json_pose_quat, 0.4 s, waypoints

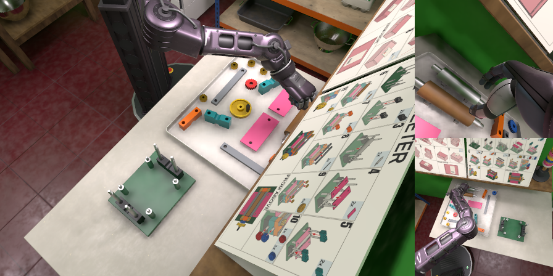R 540 -469 119, 17 -10 -98, 84 -50 20, 41, tips 13 13 105, 20 66 106, 6 66 106, -9 33 56, -18 33 50. Base. Camera 365 -967 802, -10 47 -88, 99 13 -4
{"arm": {"position": [0.540, -0.469, 0.119], "rotation": [0.089, 0.866, 0.490, 0.050], "gripper": 0.041, "thumb": [0.013, 0.013, 0.105], "index": [0.020, 0.066, 0.106], "middle": [0.006, 0.066, 0.106], "ring": [-0.009, 0.033, 0.056], "little": [-0.018, 0.033, 0.050]}, "base": [0.000, 0.000, 0.000]}

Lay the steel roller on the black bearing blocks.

{"arm": {"position": [0.599, -0.479, 0.058], "rotation": [0.091, 0.866, 0.489, 0.051], "index": [0.020, 0.066, 0.105], "middle": [0.006, 0.067, 0.106], "ring": [-0.008, 0.033, 0.056], "little": [-0.018, 0.033, 0.049]}, "base": [0.000, 0.000, -0.001]}
